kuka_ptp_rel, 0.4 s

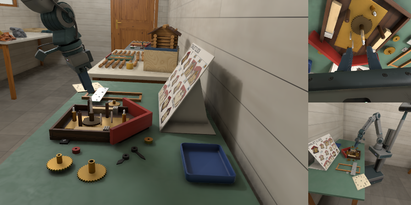R joints 37 22 51 121 -37 29 32, 534 54 964, 32 5 -95, -13 99 1, 30. Torso joints 497. Base. Camera 414 -680 1186, 41 84 -35, 91 -42 5

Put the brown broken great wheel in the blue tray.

PTP_REL {A1 -10.39, A2 4.29, A3 -10.27, A4 1.32, A5 -10.65, A6 -6.22, A7 11.16}
